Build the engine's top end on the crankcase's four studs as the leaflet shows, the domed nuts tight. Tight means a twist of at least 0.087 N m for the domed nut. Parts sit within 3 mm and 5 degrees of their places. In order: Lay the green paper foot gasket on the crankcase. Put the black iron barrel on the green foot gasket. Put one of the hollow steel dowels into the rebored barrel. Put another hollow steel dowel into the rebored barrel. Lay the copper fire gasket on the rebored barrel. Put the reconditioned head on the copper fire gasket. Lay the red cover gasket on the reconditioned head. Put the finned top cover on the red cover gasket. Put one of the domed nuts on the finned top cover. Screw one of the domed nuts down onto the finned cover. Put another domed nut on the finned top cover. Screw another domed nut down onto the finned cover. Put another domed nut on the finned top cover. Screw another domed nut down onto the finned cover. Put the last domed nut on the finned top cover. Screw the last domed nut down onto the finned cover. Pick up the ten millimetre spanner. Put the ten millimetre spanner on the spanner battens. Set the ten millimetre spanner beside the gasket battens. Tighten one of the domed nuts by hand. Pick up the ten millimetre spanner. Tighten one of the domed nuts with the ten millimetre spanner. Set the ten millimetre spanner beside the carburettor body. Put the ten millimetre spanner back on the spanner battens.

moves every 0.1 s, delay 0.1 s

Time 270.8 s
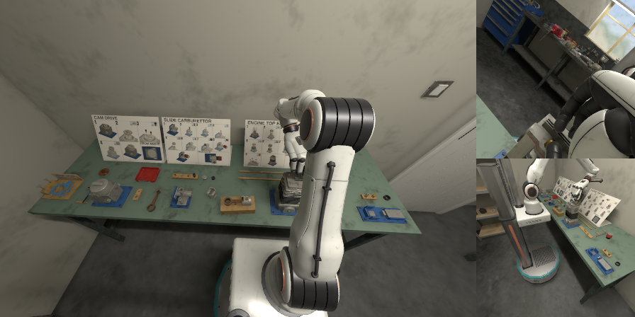C550 R571647355512596473541471413006t524547654i525587657m509562605r486557593l469557583e543546309 E503549

R501499496504452505500
R502499496507461510500
R503499497507464515500
R503499497506464519500
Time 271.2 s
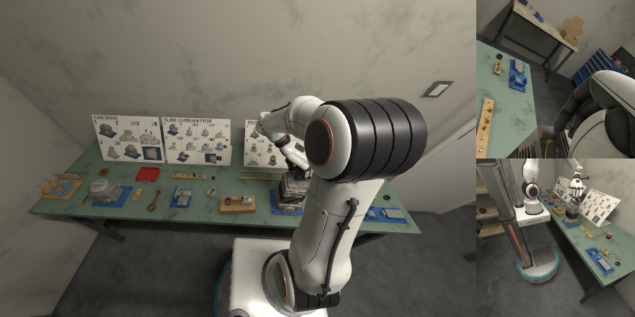C550 R572647355519598490589479460006t524547654i525587657m509562605r486557594l470556584e538534285 E503549

R504498498504463521500
R504497499502465519500
R503497500500470515500
R503498501498472513500
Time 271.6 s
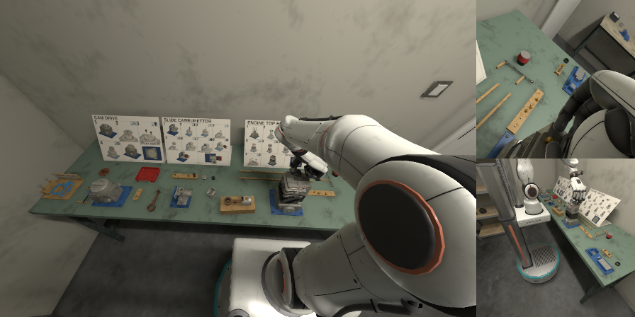C550 R572647356493600497599508511006t524547654i525587657m509562605r486557594l470556584e541530259 E503549

R502498502498471510500
R502498502500469505500
R501498501501468502500
R500498501502468500500
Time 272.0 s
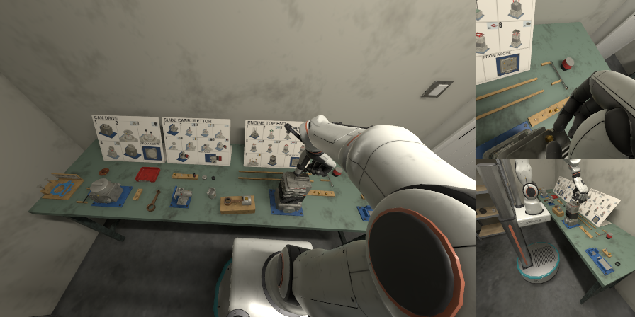C550 R572647356482597487582522552006t524547654i525587657m509562605r486557594l470556584e539531252 E503549

R501499502502470500500
R501499501501472500500
R500499501501473501500
R500499501501474501500
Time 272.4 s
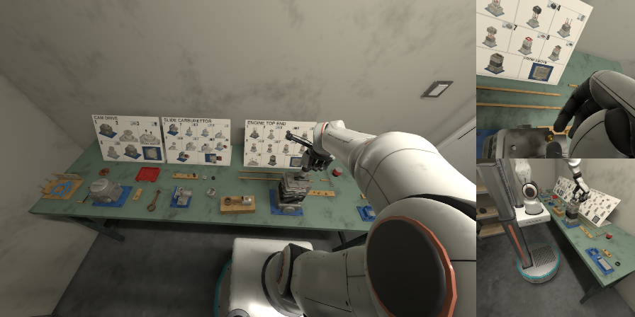C550 R572647356490598480551522583006t524547654i525587657m509562605r486557594l470556584e538531250 E503549

R500499502501474501500
R499500502501473501500
R499500501501473501500
R500499501501472501500
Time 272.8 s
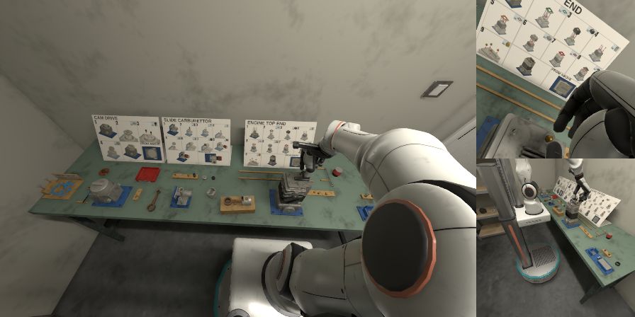C550 R572647356498597478514522597006t524547654i525587657m509562605r486557594l470556584e538531253 E503549

R500499501500471501500
R500499500500469501500
R501499500500467502500
R502499500500472502500
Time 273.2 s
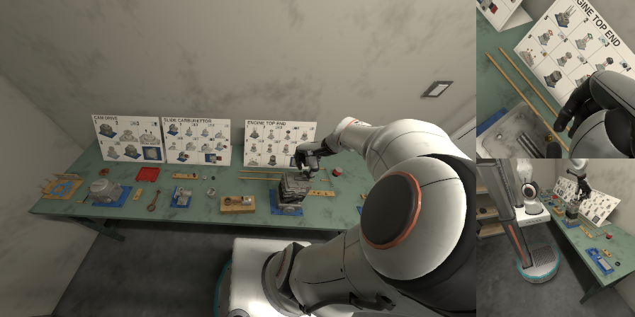C550 R573646357508597479471522593006t524547654i525587657m509562605r486557594l470556584e541530259 E503549

R501499501500486501500
hold
R500499499500500501500
R500500499
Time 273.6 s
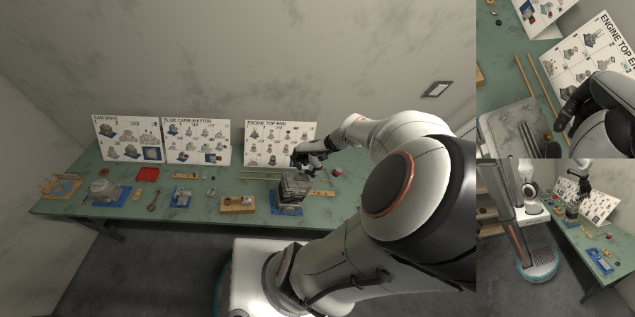C550 R573646357512598482448522582006t524547654i525587657m509562605r486557594l470556584e543530263 E503549

hold
R499502500500498500500t501501500i500498499
R497505500500492500500t501503499i501496498m500500498r500500498l500500498
R496508500500491500500t501500500i500499499m500501500r500500499l501500500
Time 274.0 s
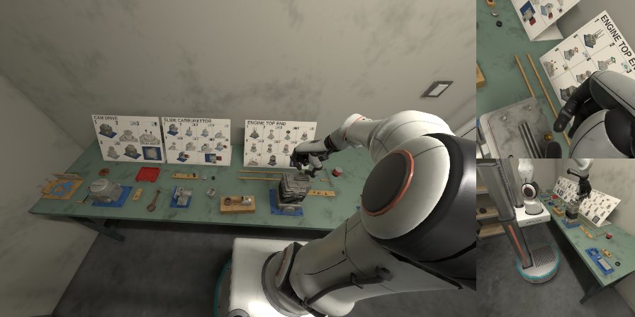C550 R573646357512598482447522582006t524547654i525587657m509562605r486557594l470556584e543530264 E503549

R497510500500495500500t500502499i500498499m500500499r500500498l500500499
R499508500t500504499i500496499m500500495r500500496l501501497
R500504499m500500495
Rt500499501i500501501m500500503r500500502l501500502
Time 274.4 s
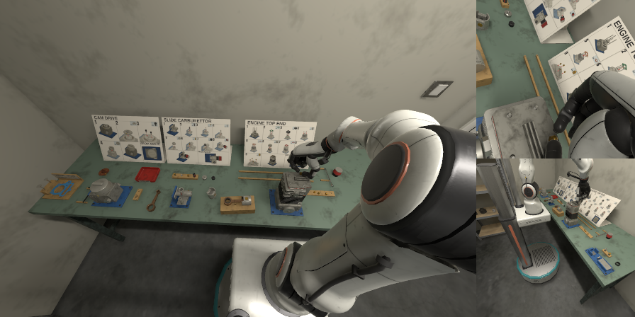C550 R572650358514598483440522577002t525550653i526584655m509562603r486557592l469556583e545531267 E503549

Ri499503502
hold
Rt500504501i500497501
Rt500505500
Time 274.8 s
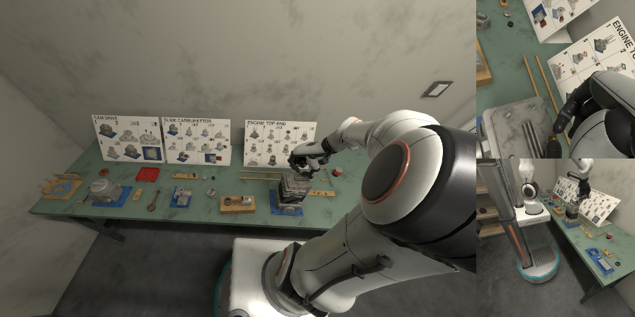C550 R572650358513598483440521577002t525549654i526584656m509561605r486557593l470556585e545531266 E503549

R500502498t500505500i500496500
Rt500504500i500496501
Ri500496501
R499502499499501500500t500504500i500495500
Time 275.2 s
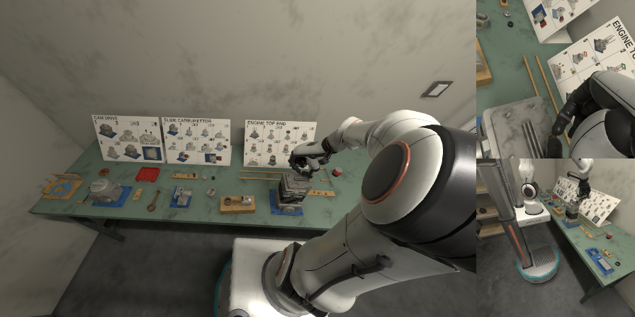C550 R572650358513598483440521577000t524553655i526580656m509562606r486557594l470556585e545531267 E503549

R499503498499506500500t500500499i500498499
R499503497500517500500t501507496i501493496m500500498r500500498l500500498
R500502497500526500500t502514493i502487493m500499495r500500496l501500496
R500502496500531499500t503520490i503482489r500500496
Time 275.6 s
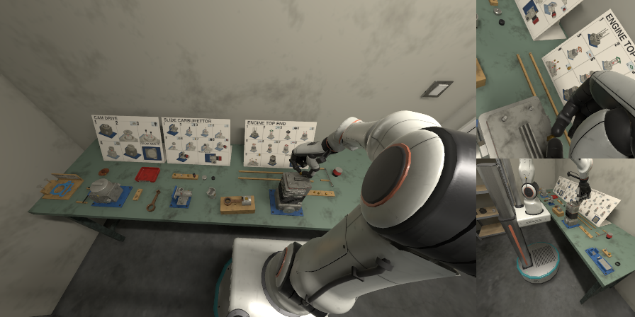C550 R573650358511598482450521584000t524553655i526577657m509562606r486557593l470556584e544531265 E503549

R500502497500533499500m500500495r500500496l501501496
R500502496500531499500m500500495r500500496l501501496
R499502496500528499500r500500496
R499502496500527499500t505520489m500500496r500501496l500501497
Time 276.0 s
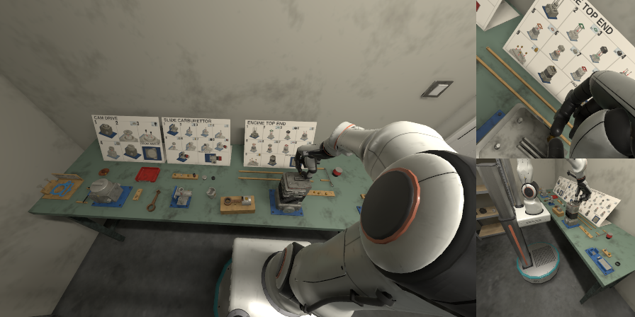C550 R573650357501598478493522597000t522554655i529577657m509562599r486557588l470557579e540530258 E503549

R499502496500526499500m500500496r499501496l500501497
R498502496499525499500
R498502497499526499500i501483490m500500496r499501496l500501497
R498502497499526499500
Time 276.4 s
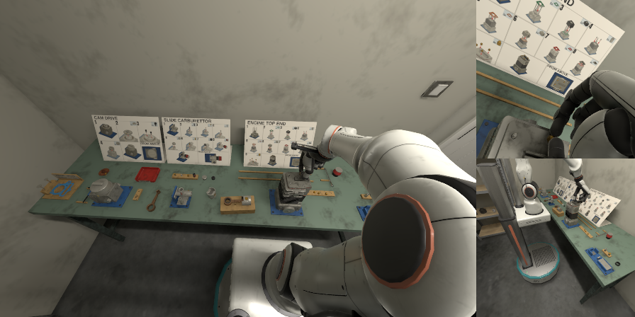C550 R573650357493598480531522593000t522555655i529576656m509562594r486558583l470558575e538531253 E503549

R498503496499526499500t506518490m500501497r500502498l500501498
R498503496499528499500
R498503496500530499500m500502498r500502499l500501499
R497503496499533499500
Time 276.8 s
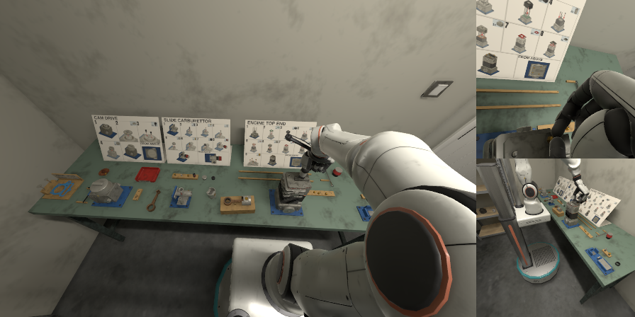C550 R572650356485598484565522573000t521556654i527574654m509562591r486559580l470559573e538531252 E503549

R497503496499536499500
R496503497501533494500
R495503497502529489500
R496503498501519491500
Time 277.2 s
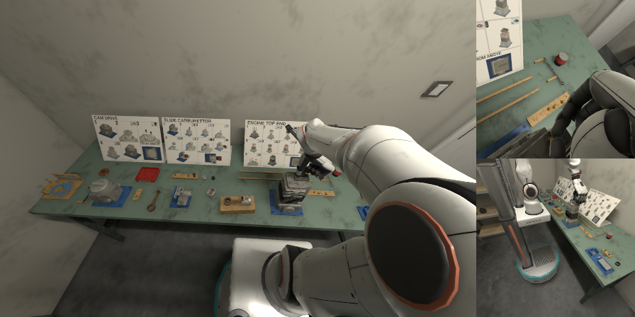C550 R572650356482598494592519533000t520556654i527574654m509564590r486561580l469560572e540530255 E503549

R497504499500507496500
hold
hold
R499501499t505511495i502491496
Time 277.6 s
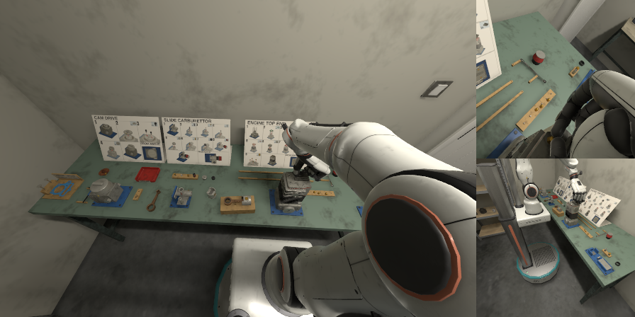C550 R572649356489599499598511518000t519556654i527574654m509564590r486561580l469560572e541530257 E503549

R499498499t501502499i500498499
R499496499t500499500i500501500
R499494500499497501500t500498500i500501500
R501494500498486504500t500496500i500502499
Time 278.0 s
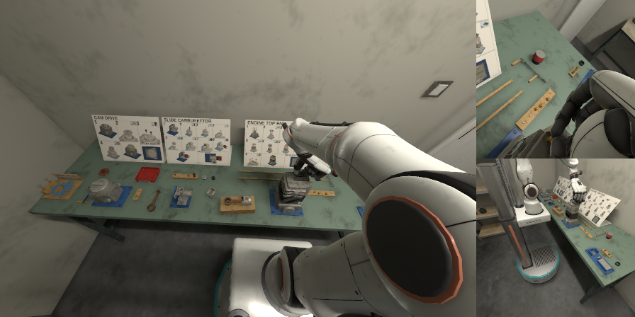C550 R572649355489599498598511518000t519557654i527575655m509564590r486561580l469560572e541530256 E503549

R502494501498476508500t500496500i499502499
R503495502498471508500t502493500i499507498m500499505r500499502l500498503
R503495502499470505500t503494500i498508498m500498510r501495505l501496504
R502496501501469502500t504495500i499507500m500497511r501497509l500497508
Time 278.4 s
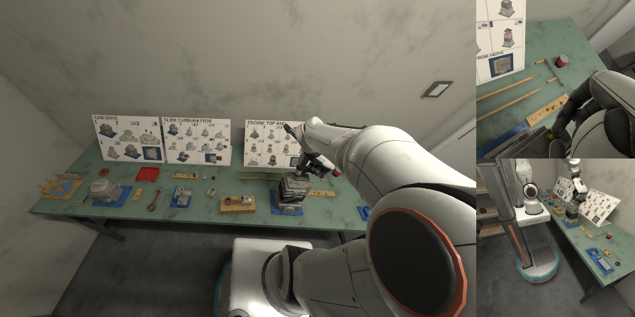C550 R572648356482598489586521546000t520551655i526580656m509564590r486560580l469559573e540530253 E503549

R500498501501469500500i499503501m499500508r501499506l500499505
R500499501501471500500i500500501m499500506r500500504l500500503
R500499501501473501500t501500500r499500503l501500502
R501499501501473501500m500500503l501500502
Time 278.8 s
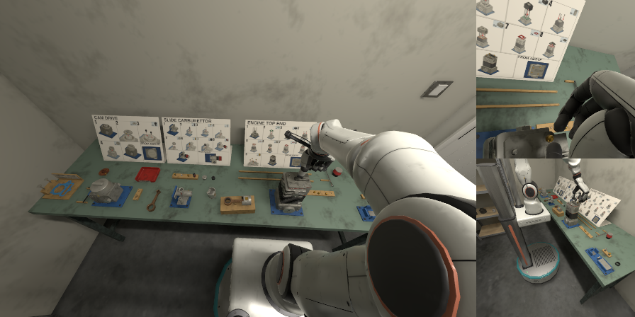C550 R572647356488597481557522579007t524546655i525587656m509562602r487557588l469556580e538531251 E503549

R500499501501473501500r499500503l500500502
R500499501501474501500r500500503l500500503
R499499501501474501500r500500503
R499500501501473501500
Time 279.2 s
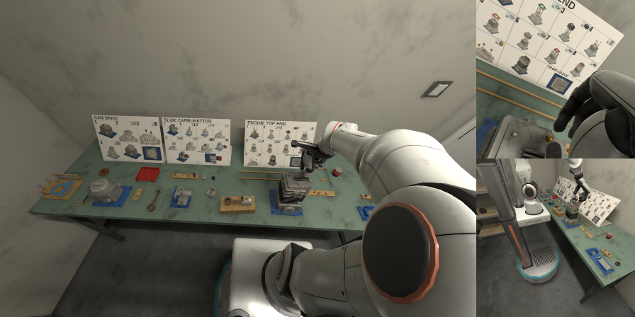C550 R573647356496597478520522595006t524547654i525587656m509561605r486557592l469556582e538531253 E503549

R499500501501472501500
R499499501500471501500
R500498500500468502500
R501498500500466502500
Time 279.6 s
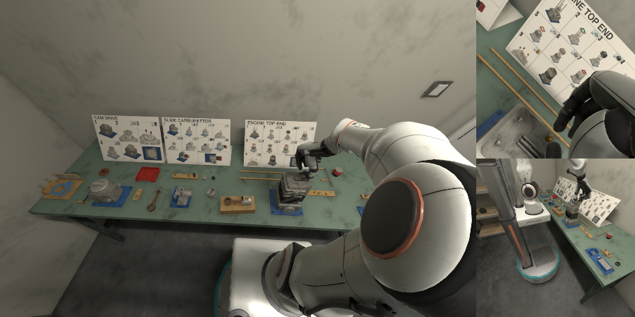C550 R573646357506598479479522595006t524547654i525587656m509561605r486557593l469556584e540530258 E503549

R502499500500476501500
R501500500499490501500
R500500499
hold
